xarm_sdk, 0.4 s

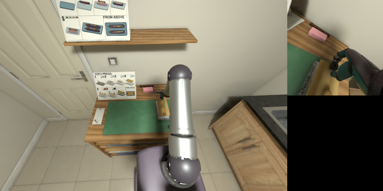R 650 -66 117, 0 1 -100, 99 -15 0, 26, tips 15 27 124, 25 68 125, 7 69 125, -10 43 56, -22 42 51. Base. Camera 21 149 933, 63 -3 -77, -5 -100 0
arm.set_servo_cartesian([650.4, -65.8, 116.7, -179.7, -0.7, 81.4])
arm.set_gripper_position(231)
arm.move_thumb(15.2, 27.4, 124.1)
arm.move_index(24.6, 67.9, 125.3)
arm.move_middle(6.6, 69.1, 125.3)
arm.move_ring(-10.0, 42.9, 55.5)
arm.move_little(-21.8, 41.6, 50.5)
base.move(0.0, 0.0, 0.0)

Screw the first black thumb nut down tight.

arm.set_servo_cartesian([651.7, -65.0, 117.6, -179.8, 0.1, 34.1])
arm.set_gripper_position(99)
arm.move_thumb(18.3, 47.5, 117.8)
arm.move_index(21.6, 55.8, 122.3)
arm.move_middle(5.5, 58.7, 121.9)
arm.move_ring(-10.2, 42.4, 55.8)
arm.move_little(-21.4, 41.2, 51.5)
base.move(-0.1, 0.0, 0.0)
